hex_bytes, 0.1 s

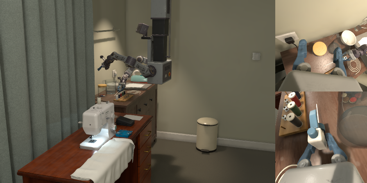R -181 736 3285, -25 59 -77, -95 0 31, 20. L -344 488 3129, -49 62 61, 78 0 63, 72. Base. Camera 776, 0 22 97, 100 0 0

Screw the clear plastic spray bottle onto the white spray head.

87A7FB72A7FA7F1787FFF800800800800800800000800800800
